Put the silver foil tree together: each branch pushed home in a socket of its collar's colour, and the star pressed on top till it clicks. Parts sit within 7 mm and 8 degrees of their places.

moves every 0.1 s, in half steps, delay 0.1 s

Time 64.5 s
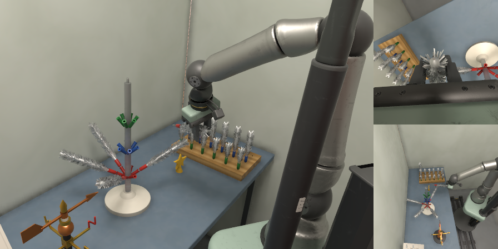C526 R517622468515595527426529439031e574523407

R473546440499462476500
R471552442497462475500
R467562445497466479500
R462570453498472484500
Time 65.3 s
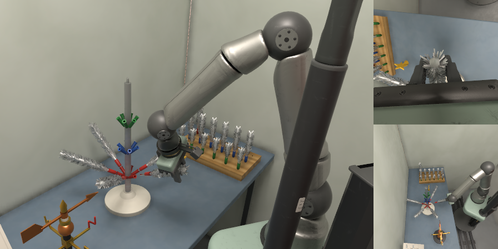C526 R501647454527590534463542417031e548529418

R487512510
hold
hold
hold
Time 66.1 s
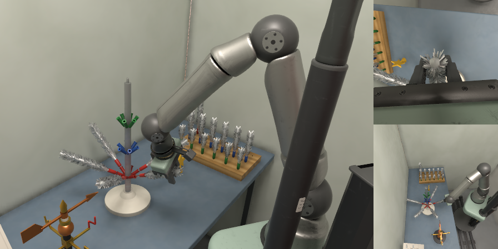C526 R499649456527590534464542417031e544531421

R488510513e484508502
R484514514
R482514514
R486512512
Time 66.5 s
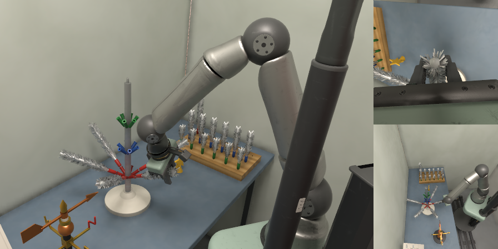C526 R496652459527590534464542417031e540533422

R493506507
hold
hold
R496502501500500500527
hold
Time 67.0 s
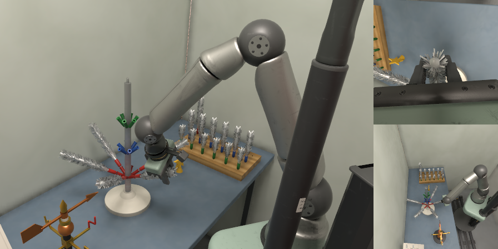C526 R495652459527590534464542417031e539534423

hold
hold
R502500500
hold
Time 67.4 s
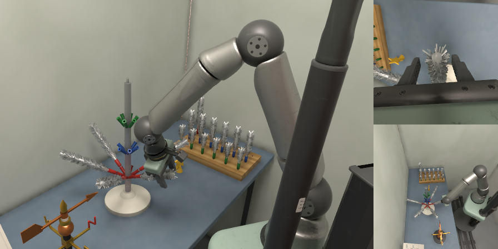C526 R495653460527590534464542417058e539534423

hold
hold
R493478491
R486454482
R485432472502502502500
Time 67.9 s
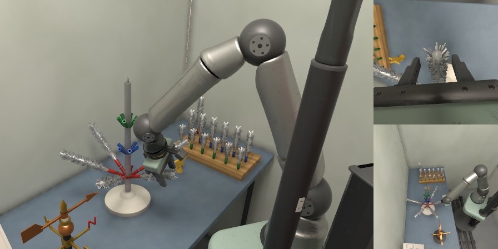C526 R493646457527590534463542417058e541533421

R488422466503506506500
R499418462507514511500
R507420459510522515500
R515430462512526520500
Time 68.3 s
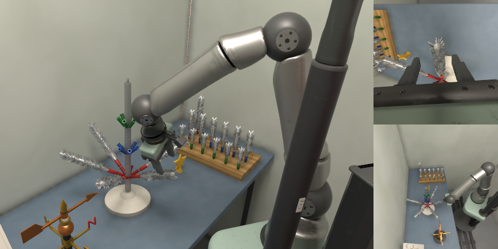C526 R493628448522590537449543425058e553527413

R520442468511526522500
R521452477511528522500
R523456481511528522500
R524460485511528522500
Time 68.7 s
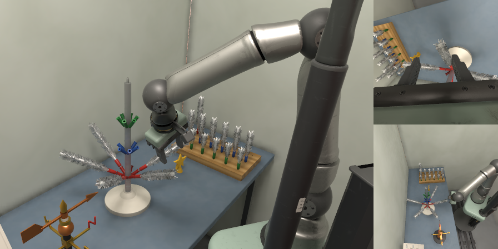C526 R497618443515590541430539440058e568524406

R524464487511528522500
R525466491511528522500
R527466495509528521500
R528466500509528521500
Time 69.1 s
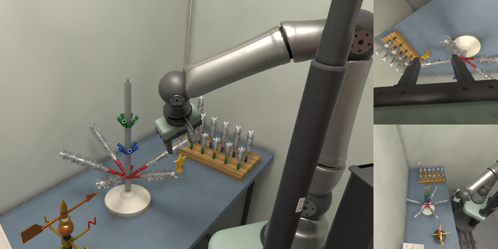C526 R503610441509588546413530460058e580523401

R530468504511528522500
R533470512511528524500
R532472520509528523500
R529476528507528521500
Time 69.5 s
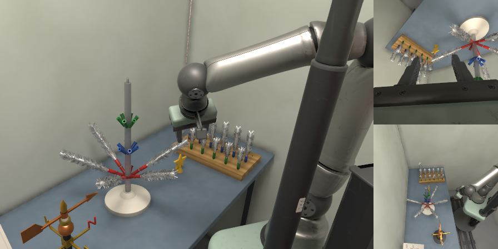C526 R510603444504586551403515482058e591524396

R528480534509528523500
R525484538509528523500
R523486541509528523500
R518490547509528523500
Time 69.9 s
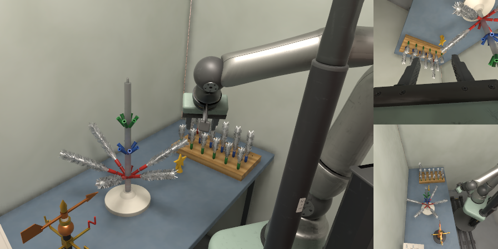C526 R516599453500582557400495507058e598526391

R516494548507528523500
R514498550507528523500
R511500552509528525500
R511500552507528525500
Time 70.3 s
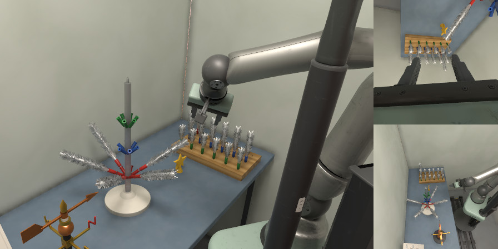C526 R519599463498579561406478525058e597526389

R509502552507526525500
R507504553507526525500
R507506553507526525500
R507506553507526525500
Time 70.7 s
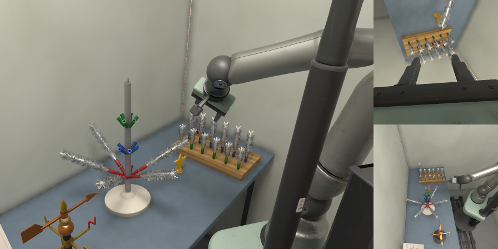C526 R521600477496575566421457544058e594525389

R507508553507528525500
R505508555507528527500
R503510557505526527500
R503510555505524527500
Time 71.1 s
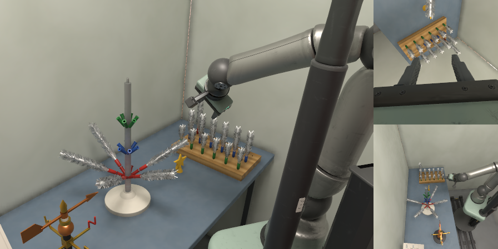C526 R522602489496571570442441556058e587524392

R504510551505524525500
R502506531504514515500
R501500510
hold
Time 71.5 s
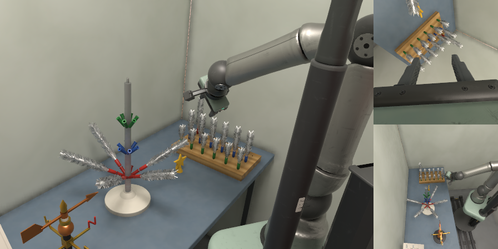C526 R523603494495569572453435559058e584524395

R500500500500500500500
R499502504500502502500
R501506524502512512500
R502510547503522521500
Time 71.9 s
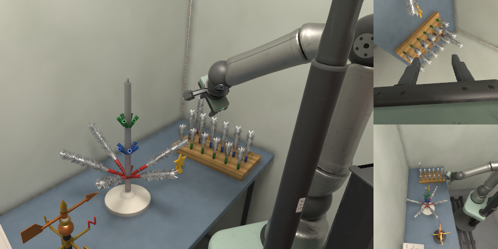C526 R523604497495569573458433561058e582523396

R502514559505524527500
R502514559504524529500
R503516557504524529500
R501516559505524527500
